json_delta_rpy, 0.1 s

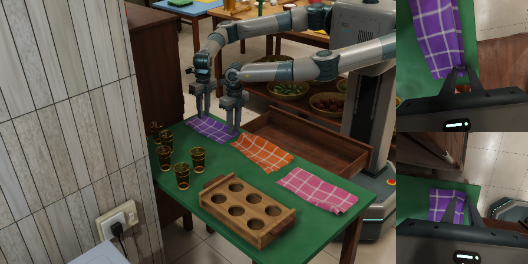R 686 -393 765, 5 0 -100, -100 0 -5, 30. L 687 -196 765, 5 0 -100, -100 0 -5, 31. Base. Camera 1695 837 1648, -53 -67 -52, -76 65 -7

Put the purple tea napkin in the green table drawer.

{"right": {"position": {"x": 0.1, "y": -0.1, "z": -1.0}, "grip": 0.22}, "left": {"position": {"x": 0.2, "y": 0.1, "z": -1.6}, "grip": 0.22}}
